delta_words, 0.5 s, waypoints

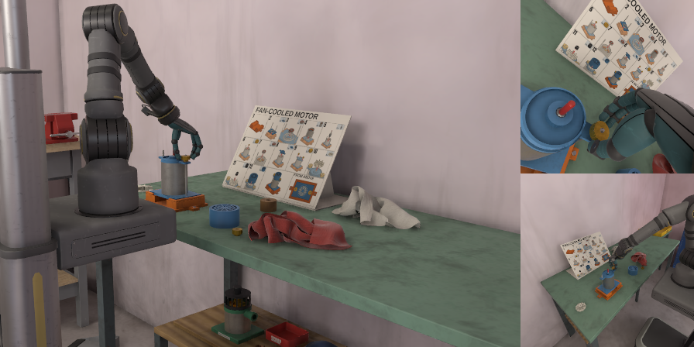R -211 308 1774, -1 100 -1, 89 1 45, 29, tips 13 18 105, 20 60 105, 5 60 105. Base. Camera 463, 0 20 98, 100 -1 0

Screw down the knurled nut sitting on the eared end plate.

R left 1 near 1 ccw 46 close 1t500501500i500500500m500500500 B500500500
